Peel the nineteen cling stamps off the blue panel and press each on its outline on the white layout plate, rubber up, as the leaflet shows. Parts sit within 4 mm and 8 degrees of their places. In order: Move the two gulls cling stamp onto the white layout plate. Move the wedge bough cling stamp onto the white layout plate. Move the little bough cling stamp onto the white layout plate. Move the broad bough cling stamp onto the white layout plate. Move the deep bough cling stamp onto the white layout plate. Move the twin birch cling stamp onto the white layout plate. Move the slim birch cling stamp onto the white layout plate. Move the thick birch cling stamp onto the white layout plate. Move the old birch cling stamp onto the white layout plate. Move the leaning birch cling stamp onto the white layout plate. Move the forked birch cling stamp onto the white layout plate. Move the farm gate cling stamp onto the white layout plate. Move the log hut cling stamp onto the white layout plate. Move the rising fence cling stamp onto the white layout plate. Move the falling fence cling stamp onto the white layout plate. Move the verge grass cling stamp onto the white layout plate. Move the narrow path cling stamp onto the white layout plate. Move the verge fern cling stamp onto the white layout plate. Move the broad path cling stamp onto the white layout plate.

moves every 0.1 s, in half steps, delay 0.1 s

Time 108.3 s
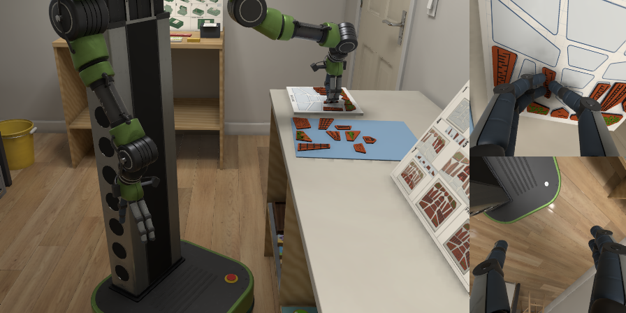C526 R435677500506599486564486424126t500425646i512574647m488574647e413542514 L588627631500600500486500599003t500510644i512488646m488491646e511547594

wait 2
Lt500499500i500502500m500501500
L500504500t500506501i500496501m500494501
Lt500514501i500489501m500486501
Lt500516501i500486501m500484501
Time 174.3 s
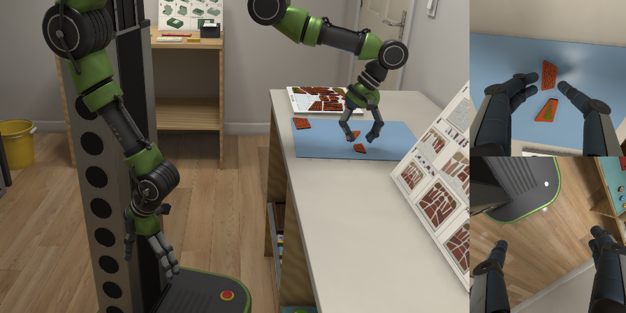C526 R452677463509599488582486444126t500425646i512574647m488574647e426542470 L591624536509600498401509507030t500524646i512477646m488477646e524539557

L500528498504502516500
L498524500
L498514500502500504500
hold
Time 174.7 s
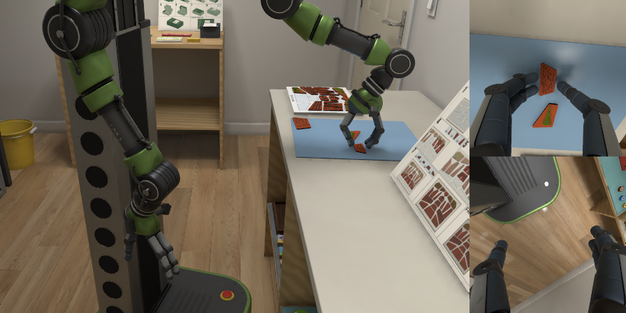C526 R452677463509599488582486444126t500425646i512574647m488574647e426542470 L591629536501600499400501508029t500524646i512477646m488478646e533534555

hold
hold
hold
hold
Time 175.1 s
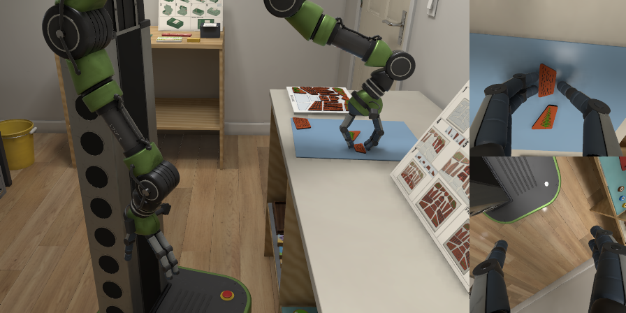C526 R452677463509599488582486444126t500425646i512574647m488574647e426542470 L591629536500600500400500507029t500524646i512477646m488478646e534534554

Lt500494500i500505500m500505500
hold
Lt500494500i500505500m500505500
Lt500494500i500505500m500505500
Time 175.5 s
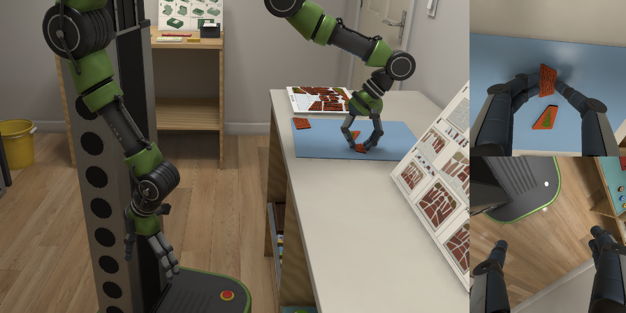C526 R452677463509599488582486444126t500425646i512574647m488574647e426542470 L591629536500600500400500507020t500518646i512481647m488482647e534534554

Lt500499500i500505500m500501500
Lt500496498i500502499m500503499
Lt500494497i500504498m500504498
hold
Lt500494499i500505499m500505499
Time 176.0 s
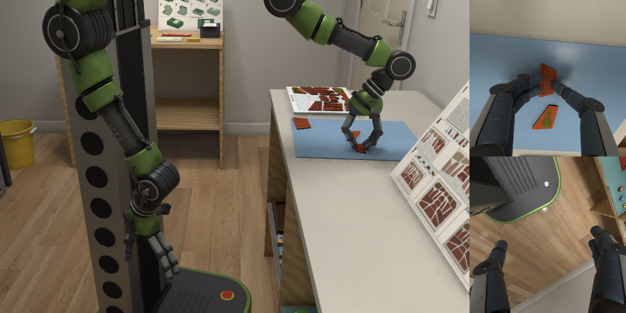C526 R452677463509599488582486444126t500425646i512574647m488574647e426542470 L591629536500600500400500507013t500514644i512484646m488484646e534534554

Lt500495499m500505499
L498498500t500495498i500505499m500505499
Lt500494497i500505498m500506498
L498496500t500493497i500506498
L498494500t500492497i500507498m500507498
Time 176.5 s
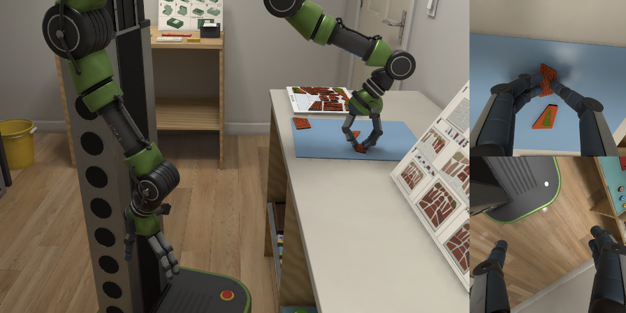C526 R452677463509599488582486444126t500425646i512574647m488574647e426542470 L591629536500600500400500507011t500513644i512485646m488485646e534534554

L498486502498500498500t500491496i500507497m500508497
L498474502498500494500i500508497
L496462506494498484500t500490496m500509497
L494450510491492468500
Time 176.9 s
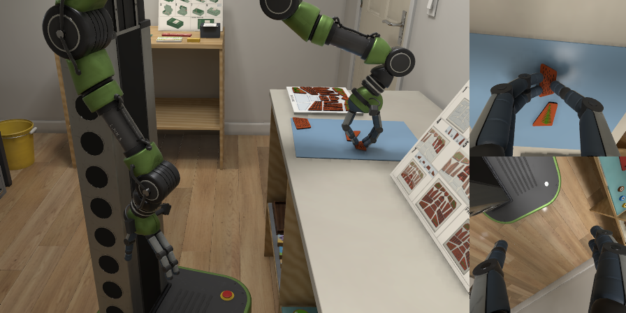C526 R452677463509599488582486444126t500425646i512574647m488574647e426542470 L591626536502600499400502507011t500513644i512485646m488485646e532535555

L487450536487472464500
L483456582486434472500
L480470624484398490500
L479484648486376508500
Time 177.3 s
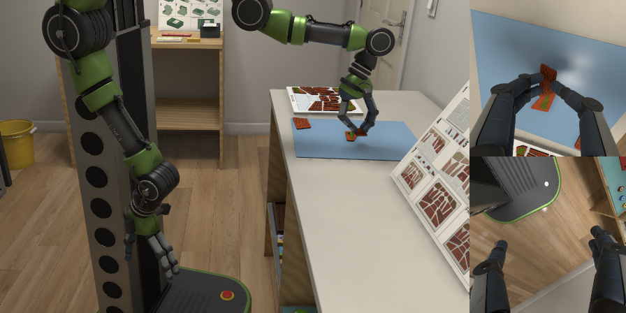C526 R452677463509599488582486444126t500425646i512574647m488574647e426542470 L590618544520598495403519484011t500513644i512485646m488485646e514543562

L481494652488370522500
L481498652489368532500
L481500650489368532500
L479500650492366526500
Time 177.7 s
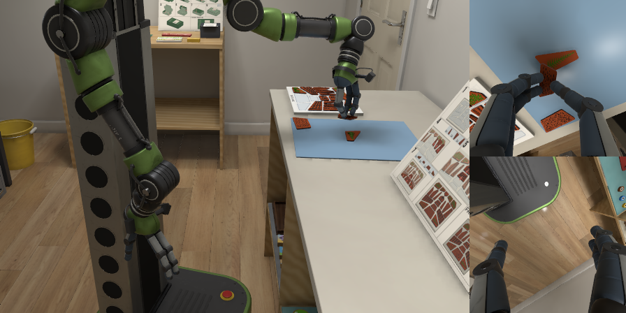C526 R452677463509599488582486444126t500425646i512574647m488574647e426542470 L586617570510600500441506419011t500513644i512485646m488485646e507545570

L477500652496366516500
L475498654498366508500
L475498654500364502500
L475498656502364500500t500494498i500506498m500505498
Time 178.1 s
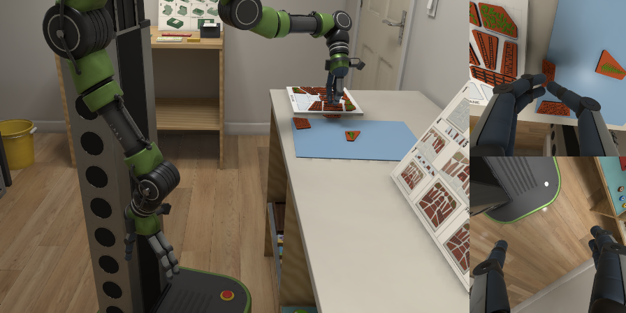C526 R452677463509599488582486444126t500425646i512574647m488574647e426542470 L583617596500600499517499401000t500505641i512491644m488491644e505545576

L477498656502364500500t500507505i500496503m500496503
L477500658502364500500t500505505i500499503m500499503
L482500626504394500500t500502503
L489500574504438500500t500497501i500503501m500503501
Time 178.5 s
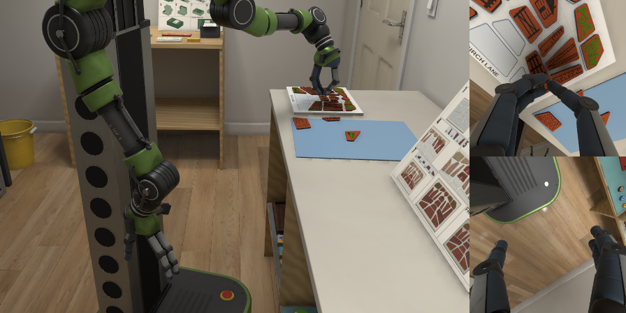C526 R452677463509599488582486444126t500425646i512574647m488574647e426542470 L579617625500600498587499450000t500508645i512490646m488491646e500546579

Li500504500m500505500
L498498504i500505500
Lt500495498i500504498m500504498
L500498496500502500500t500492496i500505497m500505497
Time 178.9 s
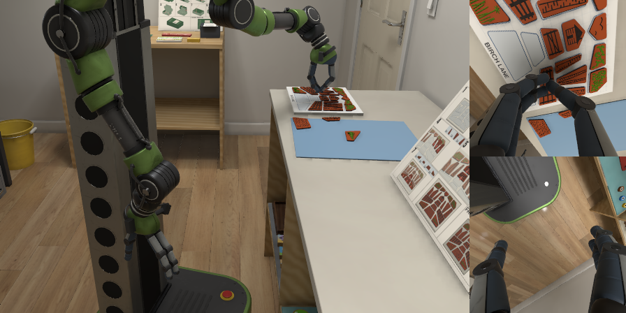C526 R452677463509599488582486444126t500425646i512574647m488574647e426542470 L578617629500600499591500460000t500505645i512495646m488495647e499546579

L502498486500510500500t500498498i500500499m500501499
L505498470500524500500t500509500i500492500m500492500
L507498440500546500500t500517501i500486501m500486501
L512498412500570498500t500516501i500487501m500486501
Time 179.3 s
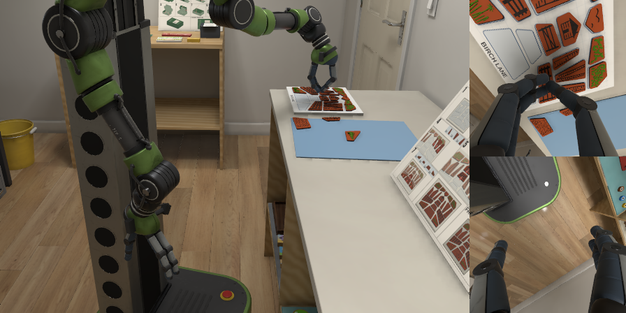C526 R452677463509599488582486444126t500425646i512574647m488574647e426542470 L579617626500600499588500452000t500508644i512491646m488491646e500546579

L516498382500594498500i500491501
L520498364500610498500
L518510368500608500500
L516522386500596500500
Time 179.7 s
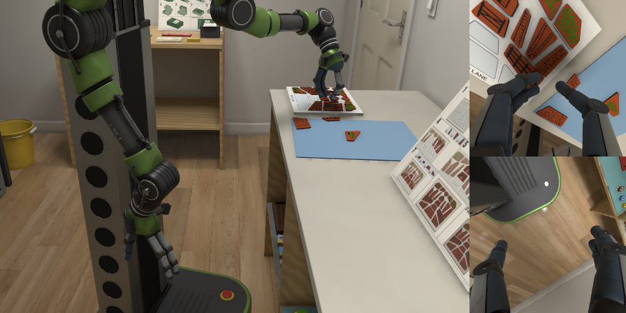C526 R452677463509599488582486444126t500425646i512574647m488574647e426542470 L582618604500600500543500410025t500521645i512480647m488480647e501546576

L509532422500566500500
L505536456498538500500
L500528480
L500514494
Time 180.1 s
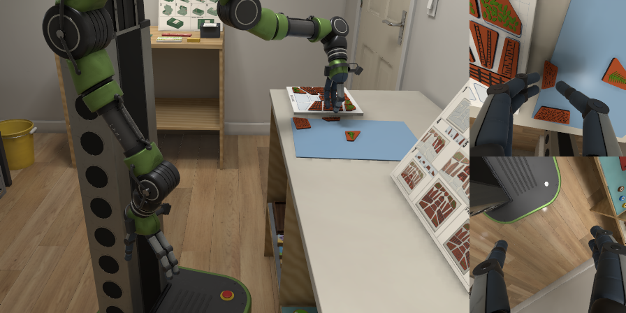C526 R452677463509599488582486444126t500425646i512574647m488574647e426542470 L583623594500600500514500401025t500521645i512480647m488480647e505546575

L498504498500500500500
hold
hold
hold
L498512498500502500500
